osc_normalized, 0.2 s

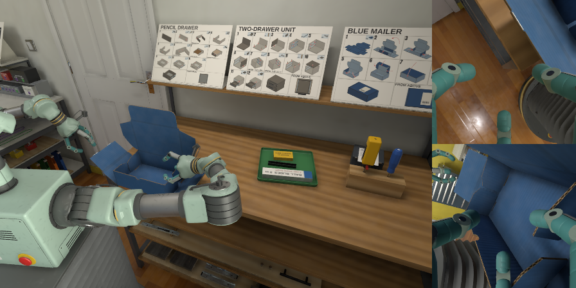R 388 -324 103, 40 83 -39, -17 -35 -92, 60, tips 0 -38 147, 34 21 147, -32 18 146. L 502 93 136, 23 -37 -90, -37 -89 27, 70, tips 0 43 146, 37 -22 147, -37 -21 146. Base. Camera -418 -634 738, 84 12 -53, 11 -99 -4

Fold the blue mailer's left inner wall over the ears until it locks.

[0.000, 0.000, 0.000, 0.000, 0.000, 0.000, -0.11, 0.000, 0.000, 0.000, -0.001, -0.007, 0.005, 0.001, 0.006, 0.002, 0.011, 0.002, -0.075, -0.001, 0.001, -0.014, 0.01, 0.000, 0.000, 0.000, 0.000, 0.000, 0.000, 0.000, 0.000, 0.000, 0.000, 0.000, 0.000]
